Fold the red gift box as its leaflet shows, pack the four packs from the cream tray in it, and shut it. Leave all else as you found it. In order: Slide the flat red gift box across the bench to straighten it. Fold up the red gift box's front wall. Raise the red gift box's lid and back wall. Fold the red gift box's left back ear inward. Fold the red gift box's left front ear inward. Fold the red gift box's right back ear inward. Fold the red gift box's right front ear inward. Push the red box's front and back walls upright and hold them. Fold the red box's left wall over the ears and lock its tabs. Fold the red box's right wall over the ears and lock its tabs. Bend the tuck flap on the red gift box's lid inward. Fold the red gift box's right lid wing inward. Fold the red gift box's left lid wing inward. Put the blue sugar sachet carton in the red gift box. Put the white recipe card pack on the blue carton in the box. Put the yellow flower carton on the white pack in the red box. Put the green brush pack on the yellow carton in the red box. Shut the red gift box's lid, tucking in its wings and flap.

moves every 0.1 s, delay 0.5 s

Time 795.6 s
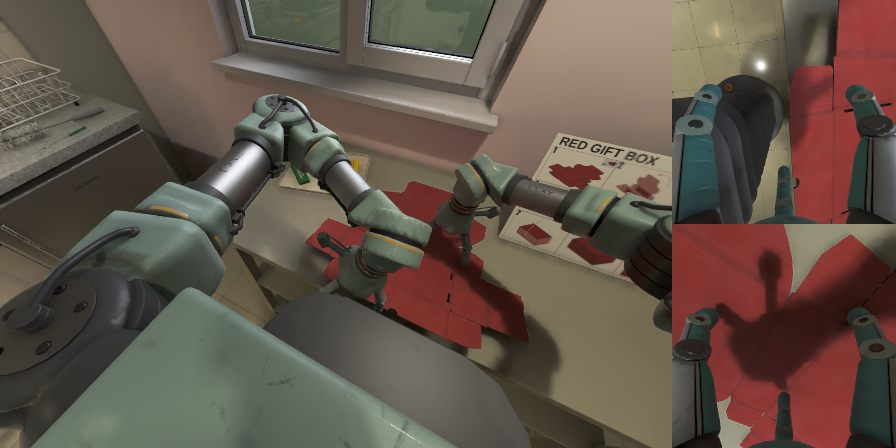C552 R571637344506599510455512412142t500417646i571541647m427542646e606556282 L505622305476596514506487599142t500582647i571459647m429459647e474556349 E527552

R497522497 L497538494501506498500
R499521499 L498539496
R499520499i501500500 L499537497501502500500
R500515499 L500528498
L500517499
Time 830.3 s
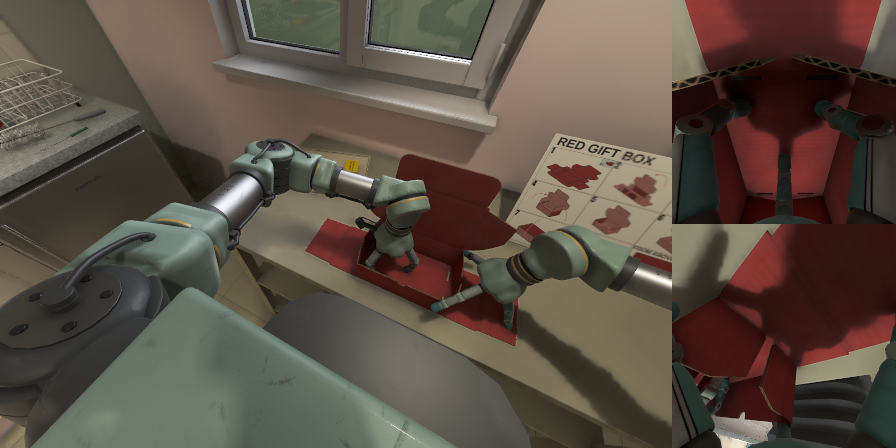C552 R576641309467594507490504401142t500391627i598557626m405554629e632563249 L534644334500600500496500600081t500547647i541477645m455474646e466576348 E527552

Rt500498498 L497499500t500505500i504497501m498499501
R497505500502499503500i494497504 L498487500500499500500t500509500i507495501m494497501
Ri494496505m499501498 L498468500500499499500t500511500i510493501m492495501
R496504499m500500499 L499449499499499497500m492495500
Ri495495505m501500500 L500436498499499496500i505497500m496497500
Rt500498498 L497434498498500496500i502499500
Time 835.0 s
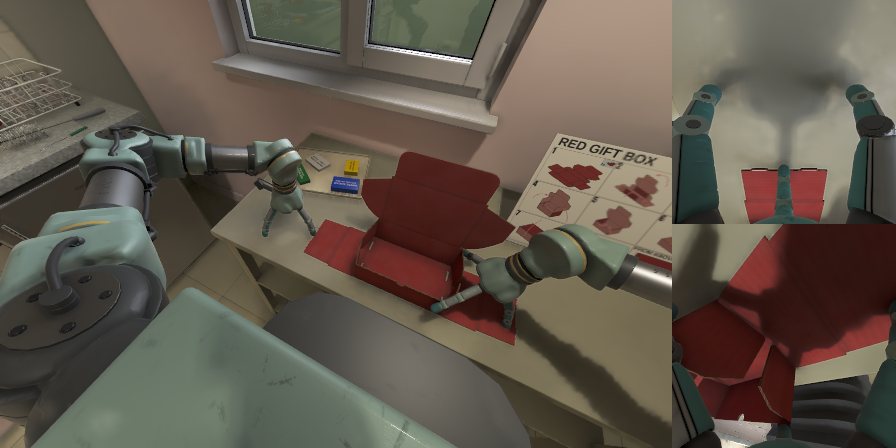C552 R576640308469595506490503401142t500391627i595555629m404555628e632562249 L464643367494600503494497600142t500582647i571459647m431460647e406564338 E527552

Rm496503496 L503492498499500498500m495498498
L503490498498500496500m494497497
Ri495496504 L502489498497500493500m493496497
L503491498495500489500m492495497
L504493497493500486500m491495496
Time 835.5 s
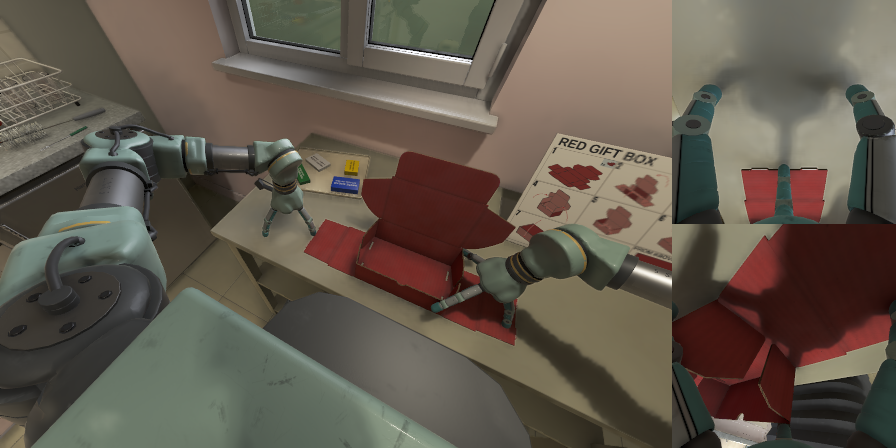C552 R576640308469595506490503401142t500391627i595555629m405554629e632562249 L464643367494600503494497600142t500582647i571459647m432461648e406564338 E527552

L506494496491500483500m489494495
L509495495490500481500
L513497493490500479500m486492494
Rt500494494 L517499491490500479500m485491493
L519500490m483490492e499506498
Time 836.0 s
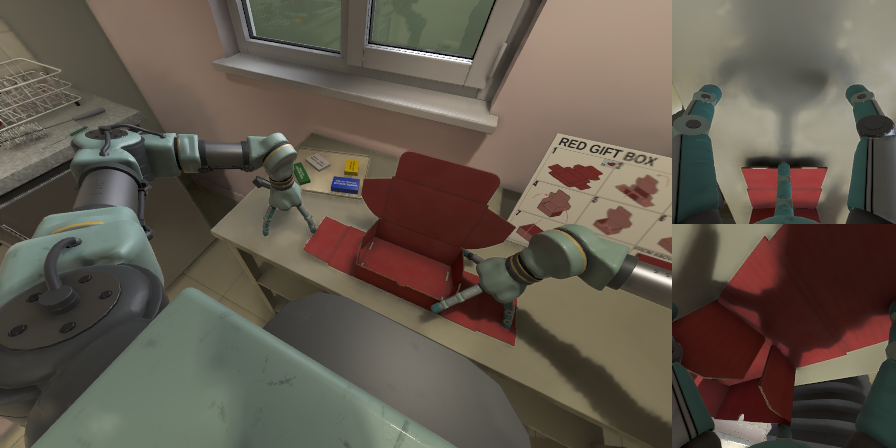C552 R577640308469595506490503401142t500391627i595555629m404556628e632562249 L465640367503600499494502600142t500582647i571459647m434462649e403563336 E527552

Rm499500499 L520501489497500493500m480489491e505503503
L521501489502500503500m479488490
Ri496496504 L520502488505500512500m480490489
Ri495497504 L520508488508500519500
Rt500495494 L517511490510500522500m505503503
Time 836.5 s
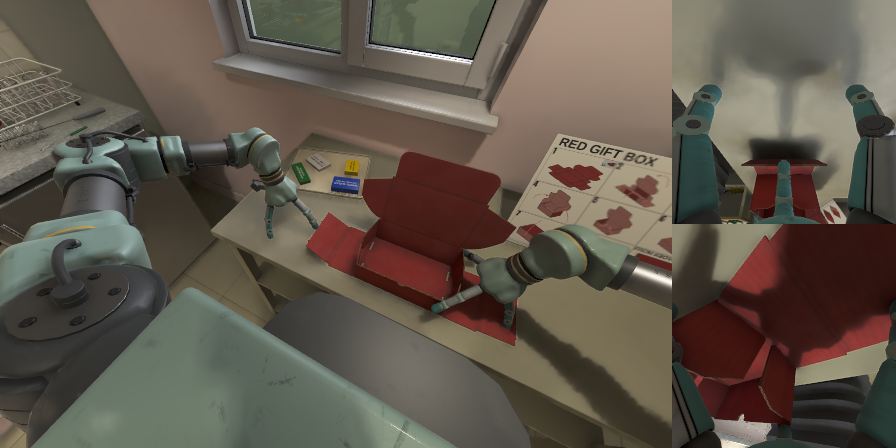C552 R577640308469595506490503401142t500391627i595555629m404556628e633562249 L469639365527595486496515599142t500582647i571459647m437463650e399565332 E527552

L518514490512500523500m514509510
Rm499500499 L522510490512500522500m511507507
L524506488509500517500m509506505
Ri496497504 L523502488506500511500m507504504
L518497490502500503500m505502502
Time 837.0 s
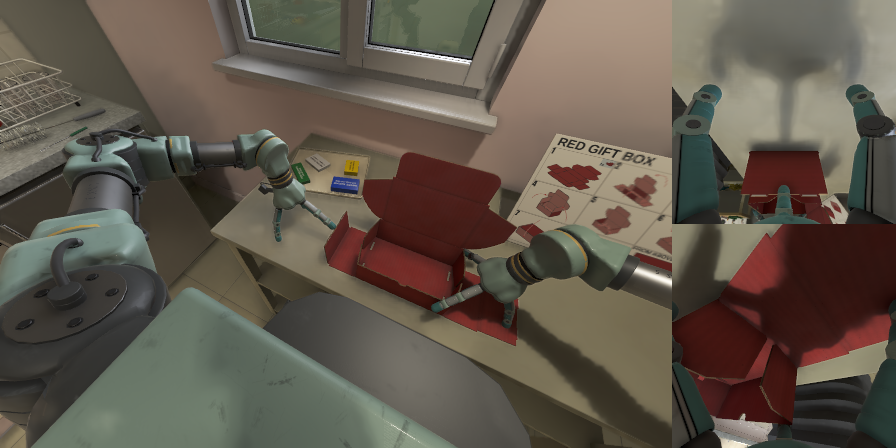C552 R577640309469595507489503401142t500391627i595555629m404556628e632562249 L475640362518598490494511599142t500582647i571459647m414450637e404565336 E527552

Rm498500499 L511494493499500496500
L508491495496500491500
L507490495494500487500m493496497
Rt500493494i495496505m501498501 L510489494493501486500m491494497
L513490493493501485500m488493496
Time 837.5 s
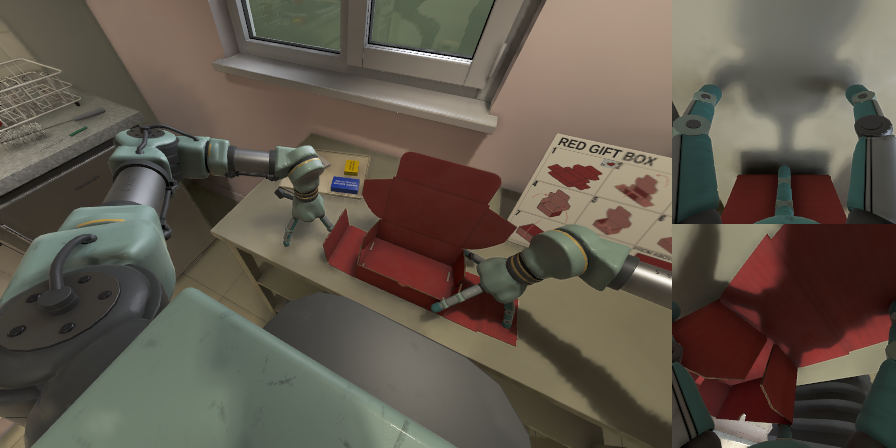C552 R577641308468595507489503401142t500392627i596555628m405555629e632562249 L482643358499600501493499600142t500582647i571459647m433462648e416566343 E527552

Rm502498501 L517491491493501486500m486492494
Rt500494494i494496505 L519492490493500486500m482490492
L522495488493500487500m479488491
Rt500495494 L522497489494500488500m481489491
Ri493497505m497502497 L516498492m488493494
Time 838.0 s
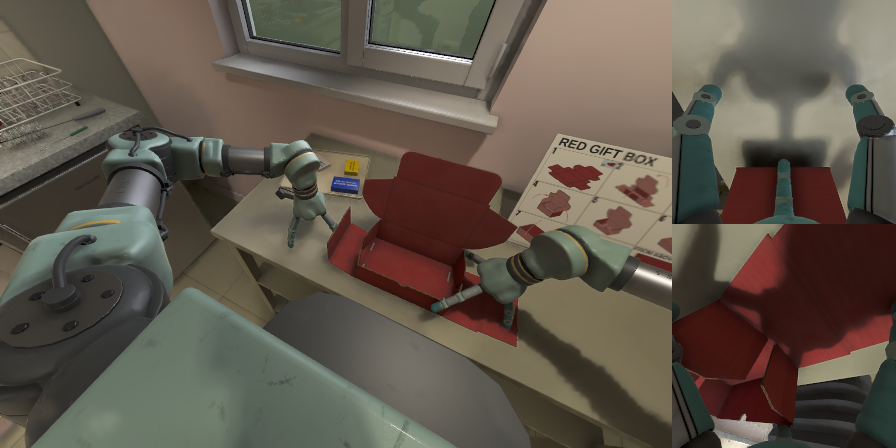C552 R577640308468595507489504401142t500391627i597555628m404555628e633562248 L485640357513599494494507600140t500582647i571459647m440465651e412567340 E527552

Rm496503496 L509498495m493496496
Ri494497505m496503496 L504498497499500498500m497498498
Rm496503496 L501498498m499500499
Lm500501499
Lm501501500
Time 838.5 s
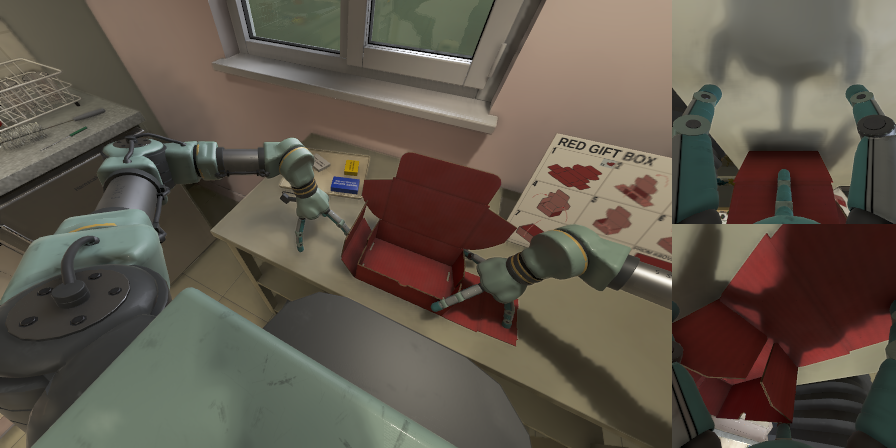C552 R576640308468595506489503401142t500392628i596555628m407553631e632562249 L492638353529595486496516599142t500582647i571459647m422455643e410569339 E527552

Lm501501500
Lm501501500
Lt500496500i496502500m506504501
Rm499501499 L500498499t500488500i489506500m513508502
L501497499500500499500i490506500m513508502
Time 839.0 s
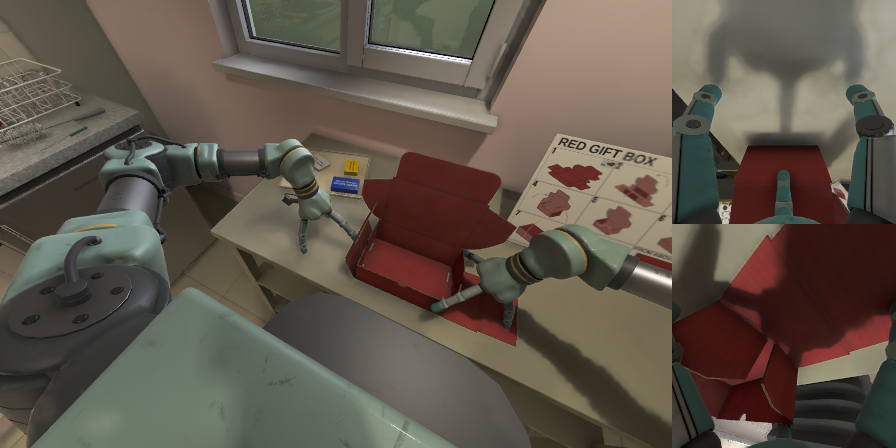C552 R577641308469595506490503401142t500392628i596556628m403556628e632562249 L493638353530594485496517598142t500582647i571459647m425456644e410570339 E527552

Rm500500499 L501496499t500491499i491506499m511507500
Rm501499501 L501496499t500494500i491506500m510506500
Rm501499500 L500496499499500499500t500495500i490506500m509506500
Rm500500499 L500495499t500495500i490506500m510506500
L500495499499500498500t500493500i490506500m510506500
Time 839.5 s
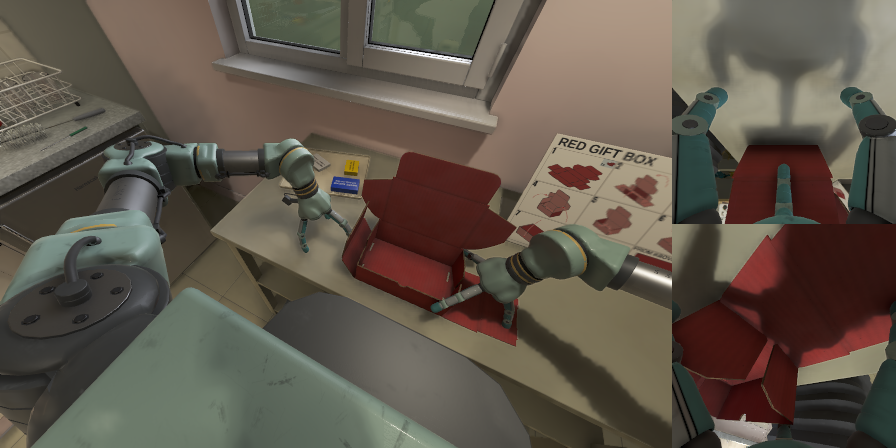C552 R577641308469595506490503401142t500392628i596556628m402557626e632562249 L493638353531594485496517598127t500572647i562464647m439464647e410570339 E527552

Ri494496505m497502497 L501495499t500492500i490506500m509505500
L501496499t500491500i496502500m504502500
L501496499500500499500t500491500i496502500m503501500
Rm497502497 L501496499500500499500t500491500i497502500
Rt500493494 L501495499499500499500t500502500i498501500m502501500
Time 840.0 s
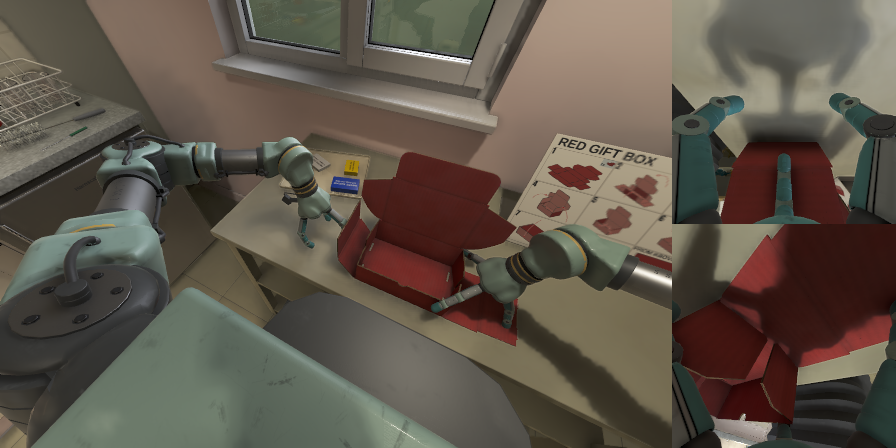C552 R576640308468595506490503401142t500392628i596555628m407554630e632562249 L493636353532593484497518598096t500562647i547473647m455474647e409569338 E527552

L500495499499500499500t500495499i489506498m509506498
L500495499t500486498i479512495m519511495
L500496499500500499500t500476495i472516490m526515490
L500496499500500499500t500500501i508495502m490494502
Rt500495494 L501496499499500498500t500509502m479488505
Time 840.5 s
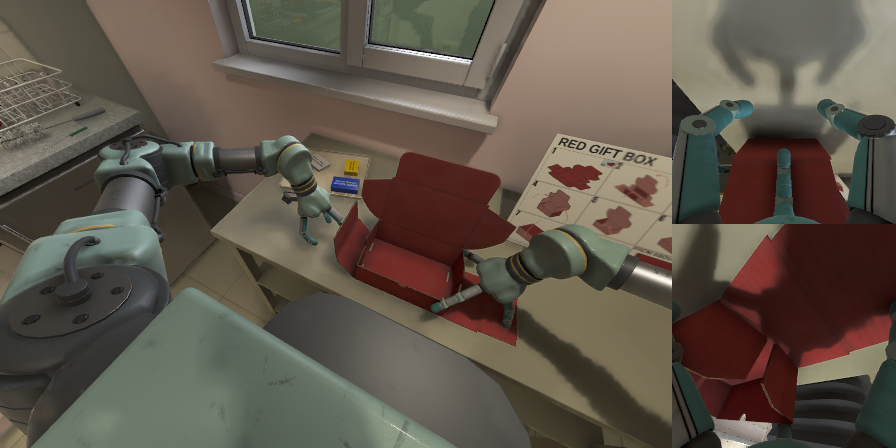C552 R576641308469595506490503401142t500392628i596555628m404556628e632562249 L494635352533593484497518598079t500550647i541477647m461477647e409569338 E527552

Rt500496495m500500499 L501496499m475486505
L501495499m485491501
Ri494495505m499500499 L500495499500500499500m490495500
Lm495497500
hold
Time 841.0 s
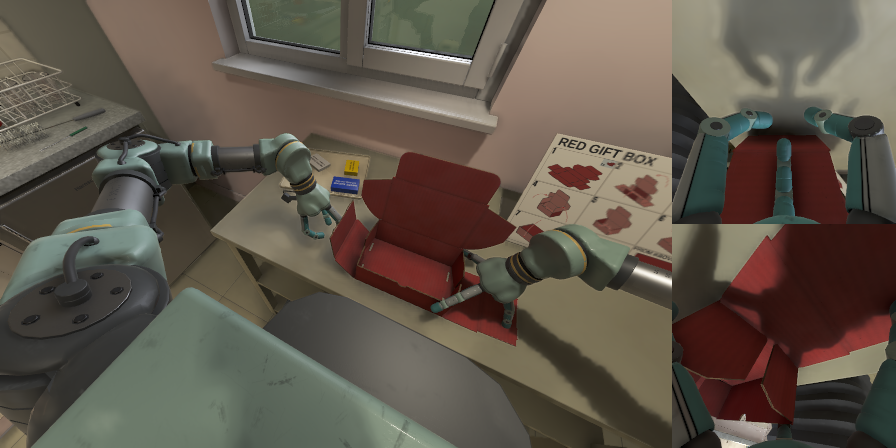C552 R576641308469595506490503401142t500391627i595555628m403556628e632562249 L494634352535592483497519598061t500542646i531482646m468481646e408569338 E527552

Rm498501498 Lm501500500
Lm502501499
Rt500495495i495496505 Lm503502499
Lm504502499
Lm503502500
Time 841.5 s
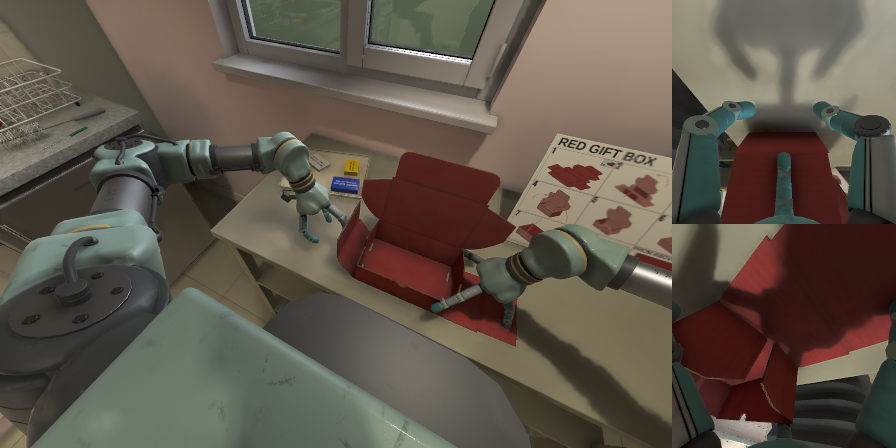C552 R576641308469595506490503401142t500392628i595555629m405555629e632562249 L494633352536591482498520598080t500545647i539477647m454473647e408569338 E527552

Lm503502500
Lm503502500
Ri494495506 L501498497499499499500
L502495493498498496500
L504491490497498494500
L508487489496498492500
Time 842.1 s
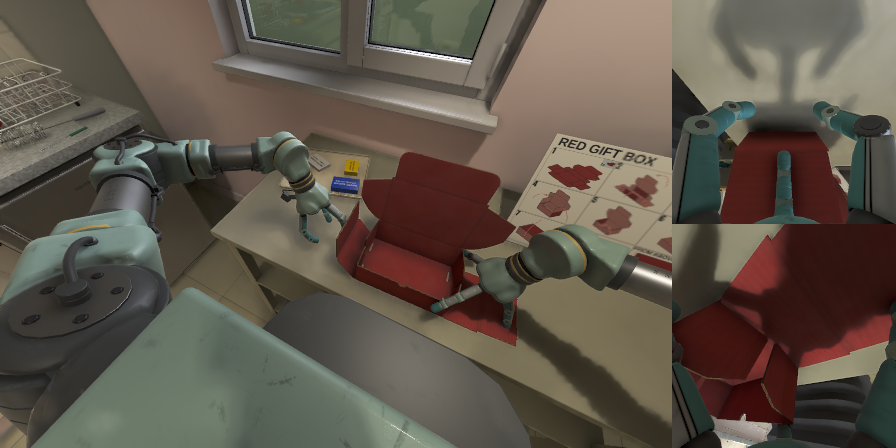C552 R576641308468595506490503401142t500392628i596556628m404555628e632562249 L494633352536591482498520598076t500545647i539477647m459476646e408569338 E527552

L515485488496499492500
Rt500495495 L523484487496499492500m499499501
L530486485497500493500
L535487483497500494500
Ri493495506 L537490481498500494500
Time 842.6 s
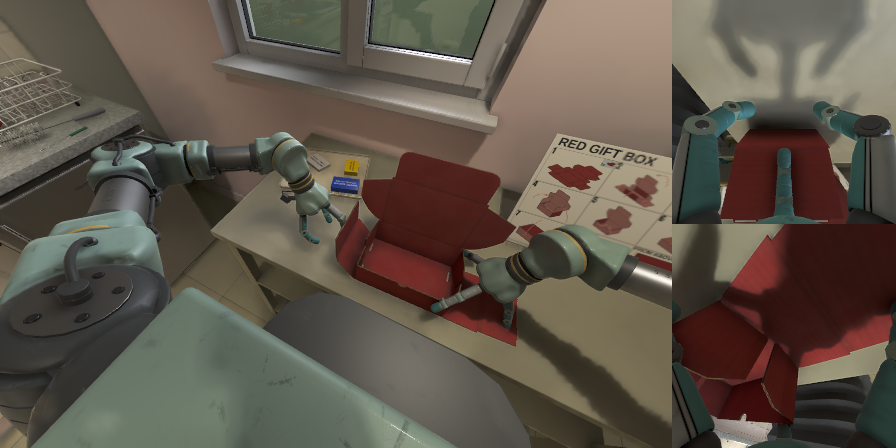C552 R576641308468595506490503401142t500392628i596555628m404555628e632562249 L495631351540590481497522597074t500545647i539477647m462478646e406569336 E527552

L537494481498500495500m498499500e522508510
L536498482m497498500
Rm498500499 L534502483499500498500
L531505485501500502500m497498500
L526507486505500510500
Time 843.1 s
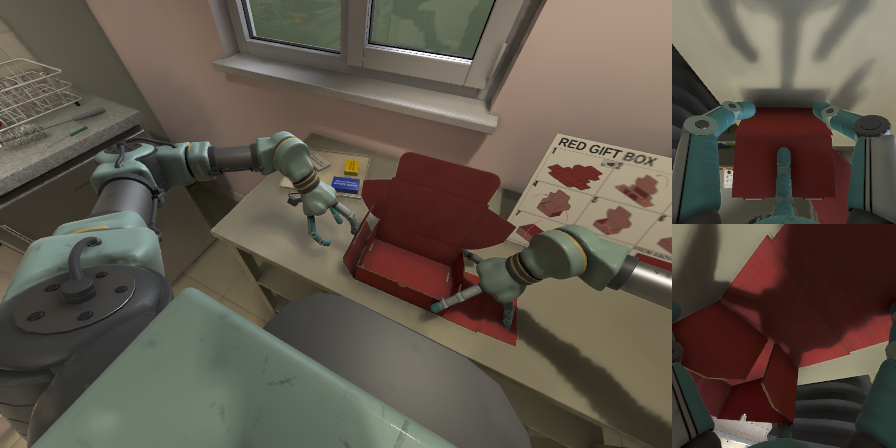C552 R576641308468595506490503401142t500392628i596555628m404555628e632562249 L504626346548584477498527596073t500545647i539477647m462478647e410571338 E527552

Ri494495506m501499501 L520508489509500519500m497499500
L515509492512500527500
Rm502498501 L510508496513500526500
L505505498510500519500
Rm501499500 Lm500500501
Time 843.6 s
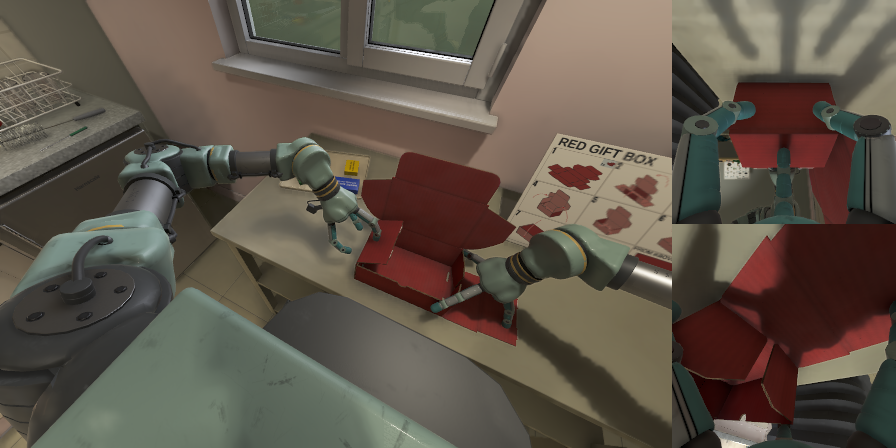C552 R576640308469595506490503401142t500392628i595555628m402556627e632562249 L517626340551583476499528596074t500545647i539477647m461477646e419574342 E527552

Lm501501501
Rm497502497
Rm496503496 L500500500m502501500
Rm496503496 Lm503501500
Rt500496495m497503496 L500500499500500502500t500496497i496502496m501500500
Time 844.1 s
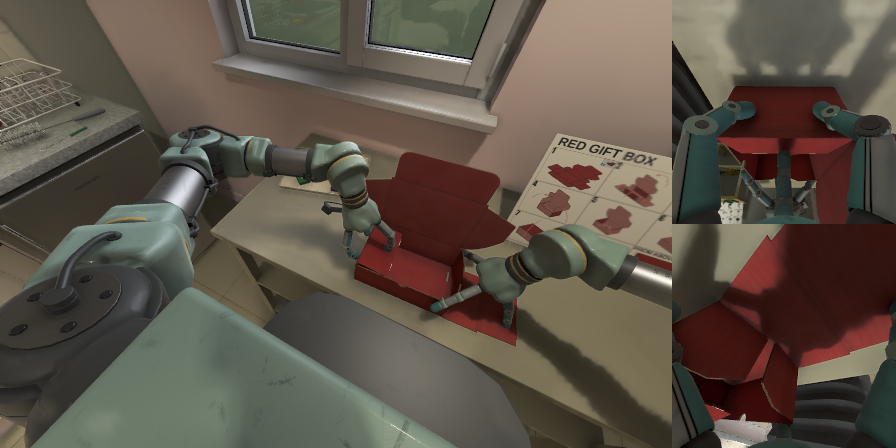C552 R576640308468595506490503401142t500392628i596555628m406553630e632562249 L521630338526596488494514599076t500545647i539477647m459476646e436568349 E527552

Ri493494507 L501502499503500507500t500495496i496503495m500500499
Rm497503496 L502503498506500512500t500494495i496503494m499500500
Rt500494495m496503496 L502506498508500516500t500495494i496502494
Rm495503495 L502508499509499518500t500495494i496502494
L501508499507499515500t500496495i496502494
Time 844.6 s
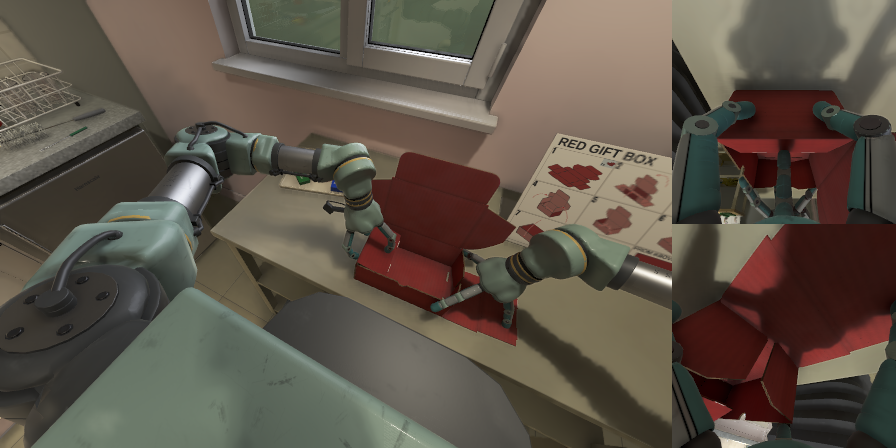C552 R576640308468595506490503401142t500392628i596555628m405554630e632562249 L521630338524597489493513599076t500545647i539477647m459476647e437568349 E527552

Ri492494507 L500507500505500512500i496502495
L499506500503500507500i496502496
L498505500i495503498
L498505500t500500499
L498504500t500501502i496502500
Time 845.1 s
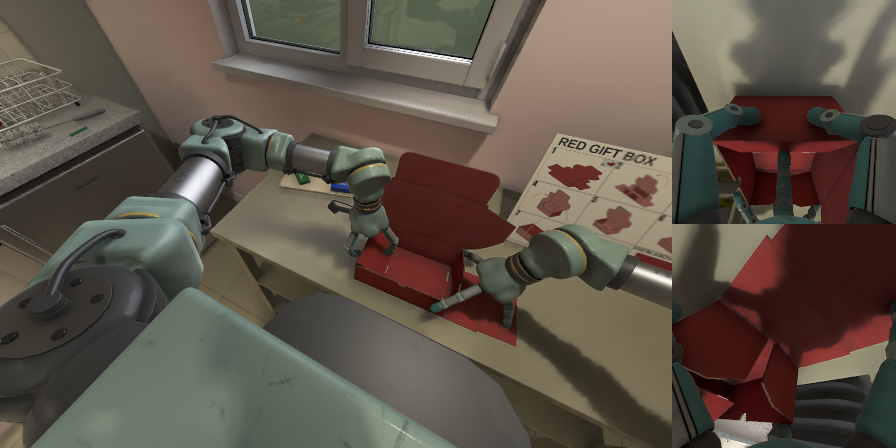C552 R576640308468595506490503401142t500393628i596555628m404556628e632562249 L521632338508600496492504600064t500536638i531482637m458476647e449564351 E527552

Rm498501498 Lt500504505i495502500
Li495502500
Li495502500
Ri493495507m499500499 Li495503500
L500500500i495503499
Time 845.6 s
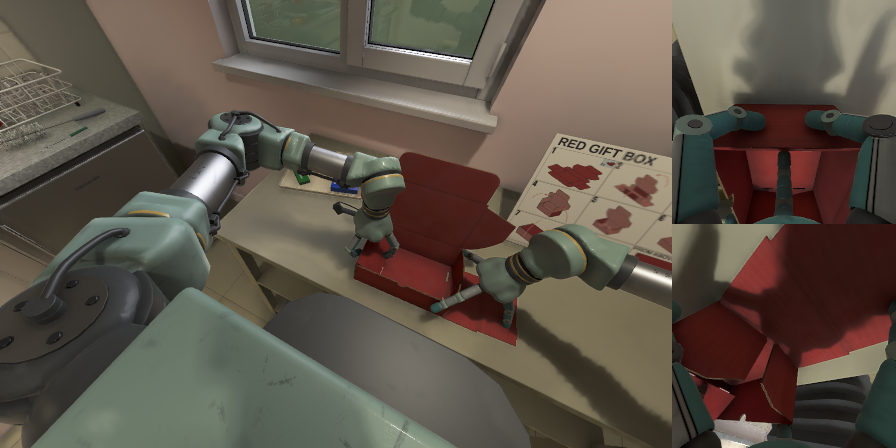C552 R576640308469595506490503401142t500392628i595555629m404556628e632562249 L520634338500600500491500600059t500534635i526486633m458476647e452564351 E527552

Li494503499
Rm499499499 Li494502499
Ri492494507 L500500500i494502499
Rm499500499 L500501500i493502499
Li493502499
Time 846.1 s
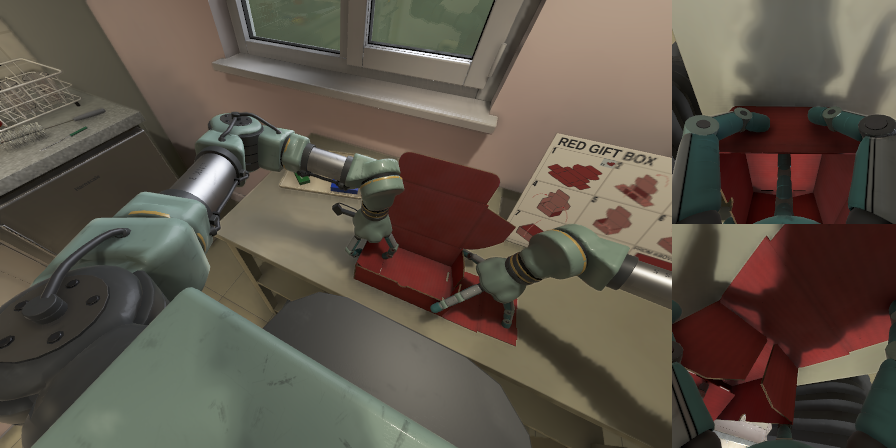C552 R576640308469595506490503401142t500392628i596555628m403556627e632562249 L520635338500600500491500600058t500538641i522489634m458476647e452564351 E527552

L500501500i493502499
Li493502498
Li492502498
Li492502498
Rt500495496 L501500499i492502498
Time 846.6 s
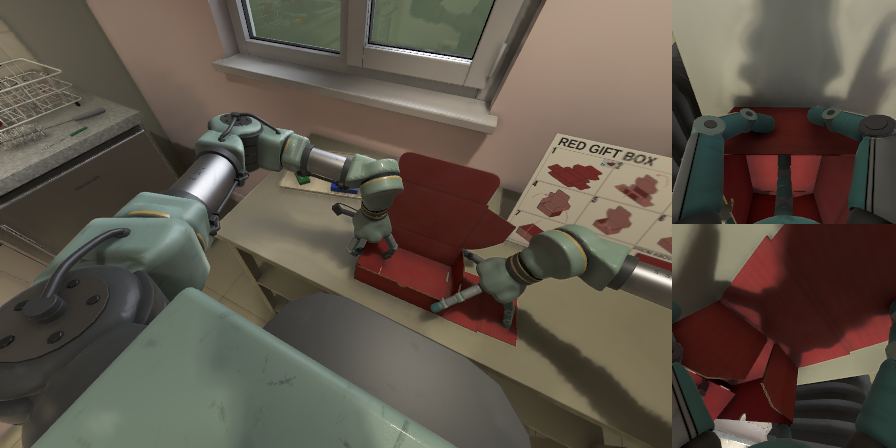C552 R576640308469595506490503401142t500393628i596555628m404555629e632562249 L520635338500600500491500600055t500538640i518492634m458476647e452564351 E527552

Li492502498
Rt500496496 L501501499i492502498
L501503499i491502498
L500507500
L500510500i491502498
Rm499501498 L500512500i491501498
L499513500t500495498i491501495m508504499
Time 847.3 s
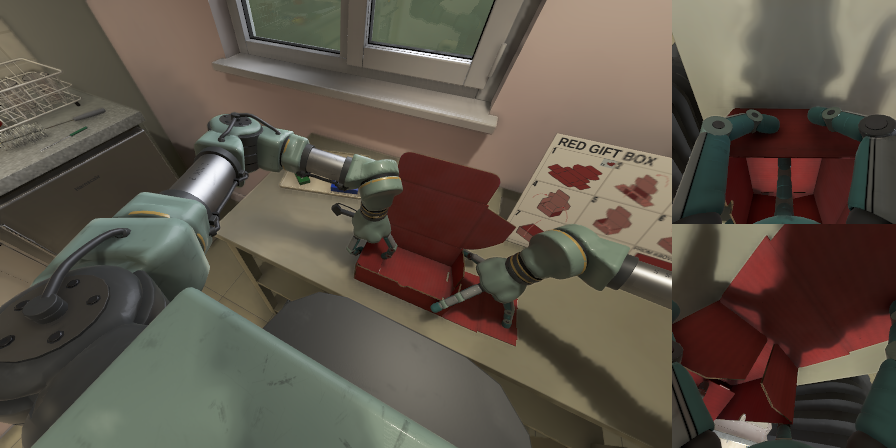C552 R576640308469595506490503401142t500391628i596555628m404555628e632562249 L520636338500600500491500600052t500538640i515495635m457476647e452564351 E527552

Rt500497496 L499513500i492500494
Rm497502497 L499512499t500495497m508504499
L500511499t500497497i493499497
Ri492495507 L500511499
Rt500495496 L499510500m504502500
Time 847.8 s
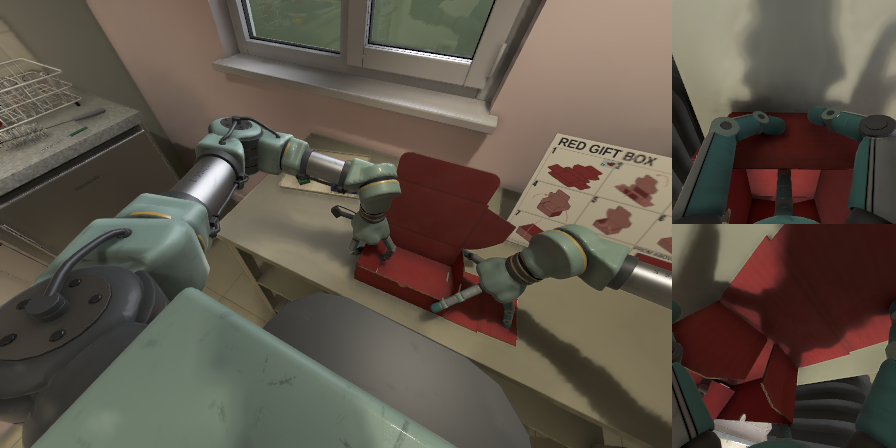C552 R576640308469595506490503401142t500392628i596555628m406554630e632562249 L519639339500600500491500600047t500537640i510499634m459477647e452566351 E527552

Rm498502498
L499505499t500498499i493499499m507504500
Rm499501499 L500501499t500497497i493499498m509505498
L500499499t500497497i492500498m510506499
Rm502498502 L500498499t500494495i488502496m514508493
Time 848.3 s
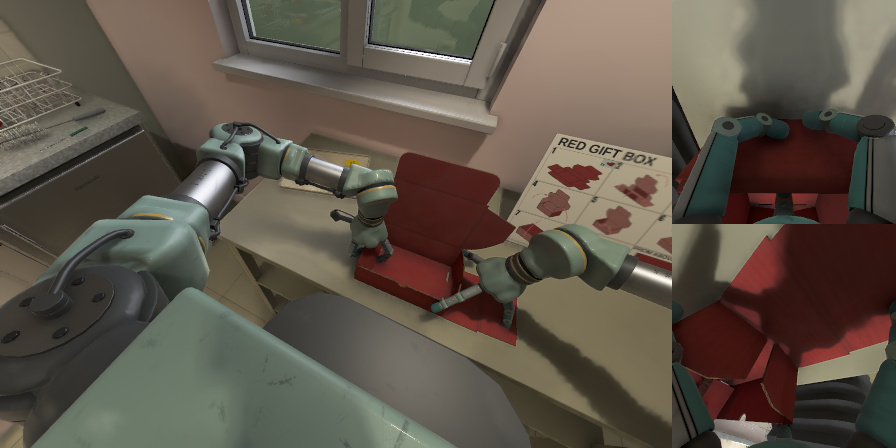C552 R576640308469595506490503401142t500394628i595555628m404555628e632562249 L519642339500600500491500600038t500531636i507502630m463478646e451569350 E527552

Lt500494496i487502496m515508493
Rm502498502 Li488501494m515508492
Ri493494507 Li488499494m516508494
Lt500498500i488499494m517508494
Lt500498499i488499493m518508493
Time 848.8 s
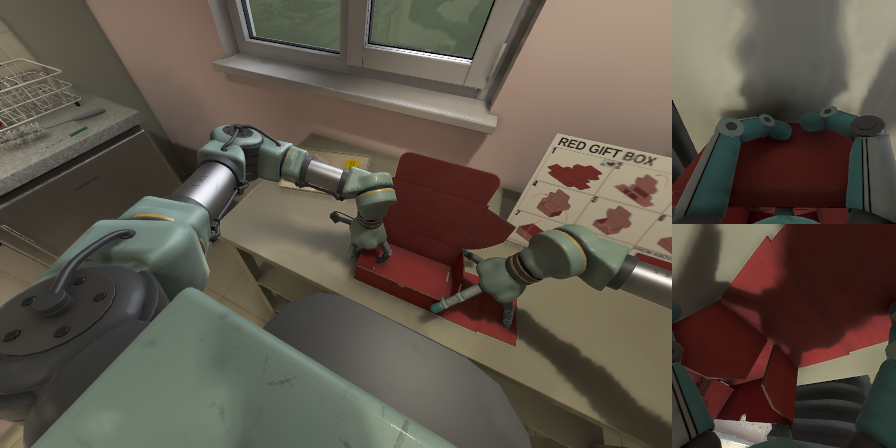C552 R576640308469595506490503401142t500393628i595555629m402557626e632562249 L519643339500600500491500600034t500528633i505503630m463479646e451569350 E527552

Lt500498499i487499492m519509493
Lt500498499i487499492m519509493
Lt500498499i486499491m520510492
L500497499t500501500i489497494m516507495
Lt500504502i494494499m507503498
L500496500t500506503i496493501m504501499
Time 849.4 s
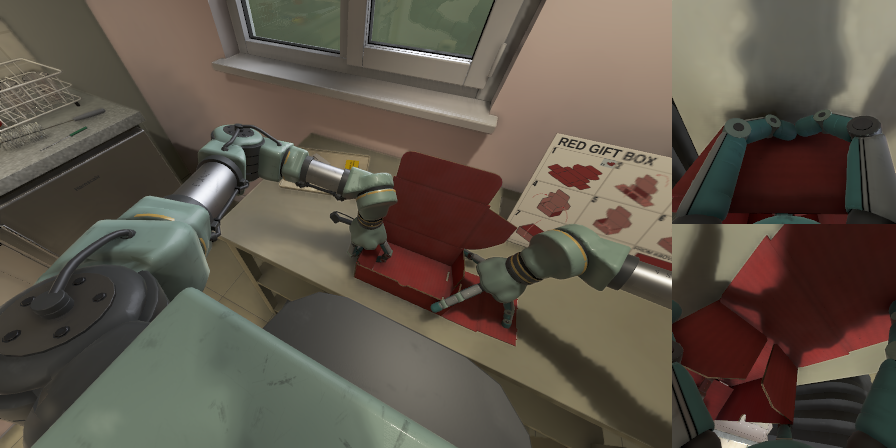C552 R576640308468595507490503401142t500393628i595555629m405555629e632562249 L519643339499600500491500600030t500522629i502508630m465481643e451569350 E527552

Rm500499500 Lt500501501i492496497m511505497
Lt500493497i485500490m522512492
L500498499t500490494i482502486m527515488
Ri493495506 Lt500490495i482502486m528515485
Rm498500499 Lt500494498i484500490m524512486
Ri494495506 Lt500498500i489497495m516507491
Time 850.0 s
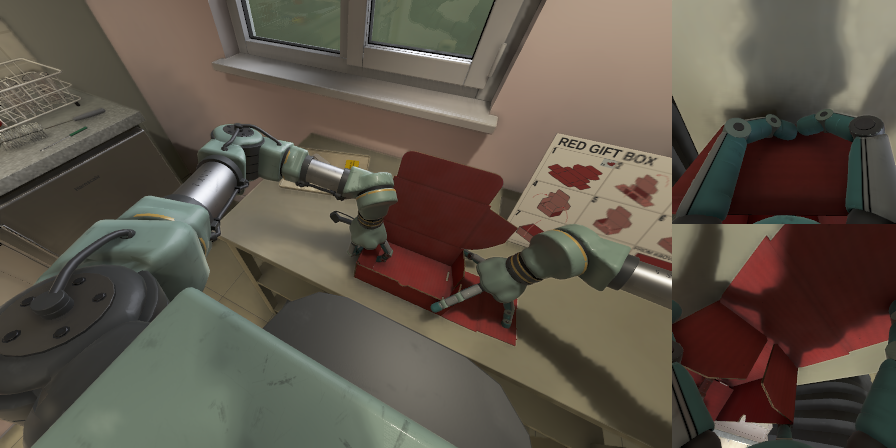C552 R576640308468595507490503401142t500393628i595555629m405555629e632562249 L519643339499600500491500600033t500525631i502507630m464480643e451569350 E527552

Rm498501499 Lt500503502i494494500m508503495
Lt500505502i496492501m505502497
Ri494496506m501499501
Rm503498502 L500497499t500498500i492496497m512507495
Lt500491496i485500490m522513490
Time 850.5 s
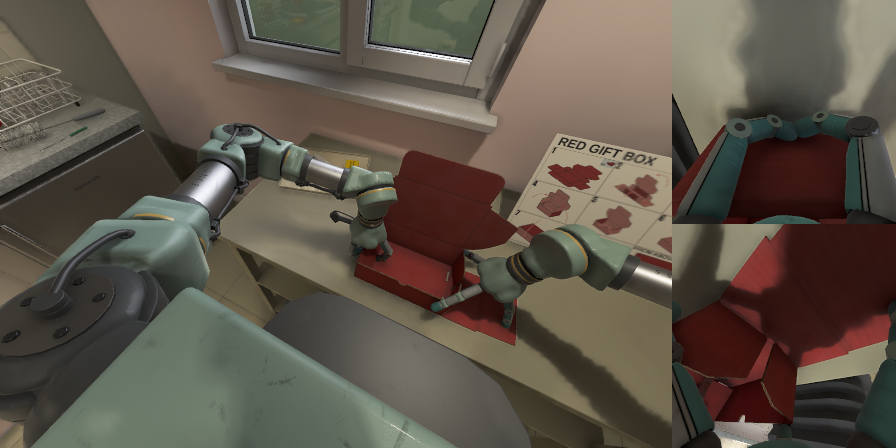C552 R576640308468595507489503401142t500393628i595555629m404555628e632562249 L519643339499600500491500600029t500520629i502509630m467482641e451569350 E527552

Rt500497497i494495506m502499502 Lt500487493i480503484m529517484
Lt500491494i481502485m528516485
Lt500497498i486499491m520511490
Lt500501500i491496496m513507494
Rm501499501 Lt500506503i496493501m506503498
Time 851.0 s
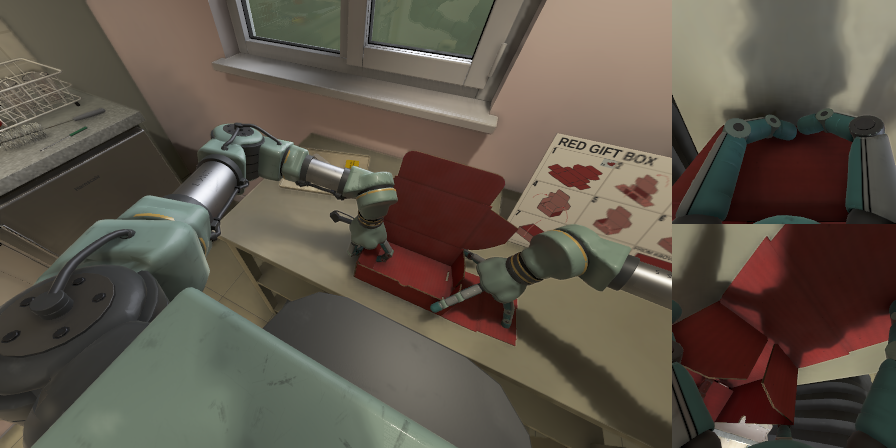C552 R576640308468595507490504401142t500393628i596555628m404555628e632562249 L518643339499600500491500600031t500523631i502507630m465480640e451569350 E527552

Lt500505502i497492501m505502498
Lt500503501i496493500m506504497
Rm501499501 Lt500495497i488498493m517510492
Lt500488494i482502487m526516487
Lt500488494i481502485m528517485
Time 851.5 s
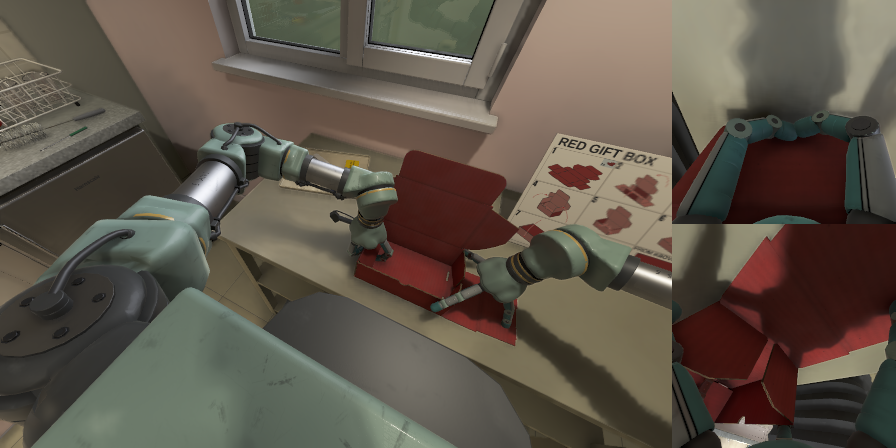C552 R576640308468595507489504401142t500393628i595555629m404556628e632562249 L518643339499600500491500600030t500522630i501508630m466481640e451569350 E527552

L500497499t500493497i482501487m526515487
Lt500497499i487498492m519511491
Lt500502501i491495497m512506495
Lt500506503i496492502m505502498
hold
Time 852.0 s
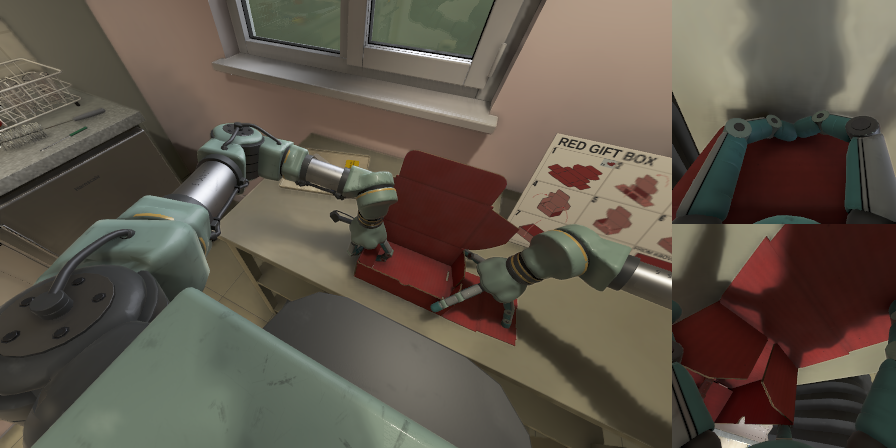C552 R576640308468595507489504401142t500393628i595555629m405555629e632562249 L518643339499600500491500600028t500520629i501508629m467481640e451569350 E527552

Rm500500499 Lt500502501i495493500m507504497
Lt500494497i488498493m518511492
Lt500488493i482502485m527516486
Rt500496497m497502498 Lt500489494i481502485m528517485
Rm496502497 Lt500493497i483501487m525514487
Ri495496505m497502497 Lt500498499i487498493m519510492
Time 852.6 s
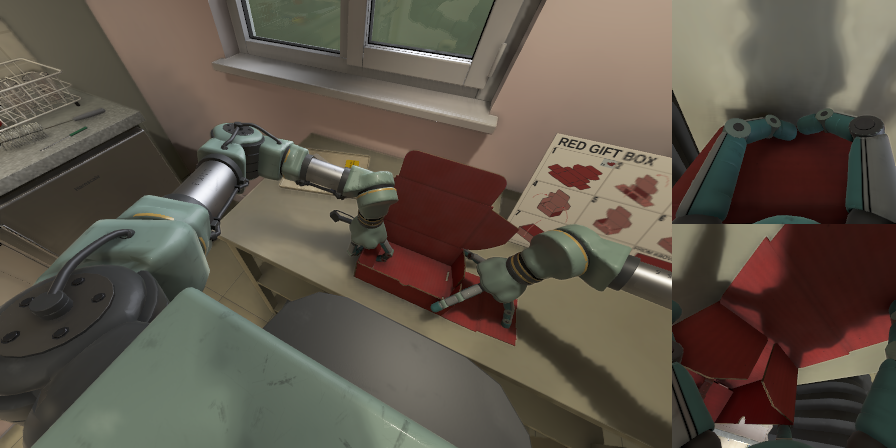C552 R576640308468595507490504401142t500393628i595555629m406554629e632562249 L518642339499600500491500600033t500525632i502507630m465479640e451568350 E527552

Rm499500499 Lt500502501i492495497m511506495
Rt500498498 Lt500506502i496492501m505502498
Lt500505502
Rt500499498 Lt500501501i494494500m508505497
Lt500494497i487498493m519511492
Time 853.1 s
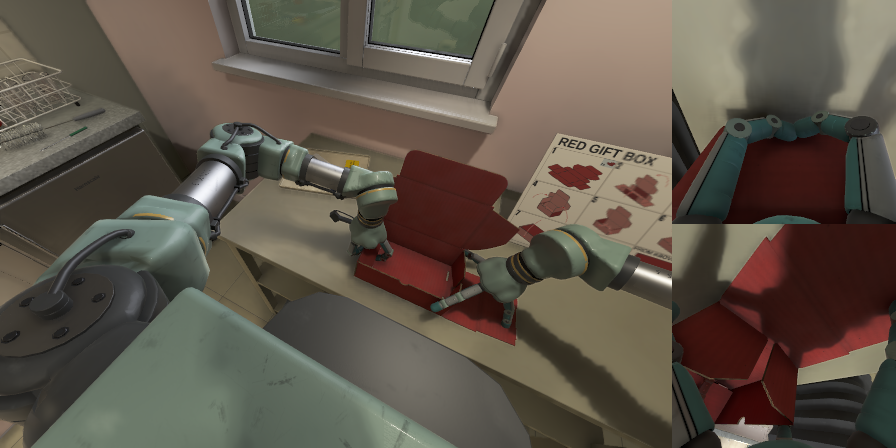C552 R576640308468595507489504401142t500391628i595555629m404556628e632562249 L518642339499600500491500600028t500520629i501508629m467481640e451568350 E527552

Lt500488494i481502486m527516486
Rm499500500 Lt500489494i481502485m528516485
Lt500493497i483500487m525514487
Rm501499501 Lt500498499i487498492m518510492
Ri495496505 Lt500502501i492495497m511506495
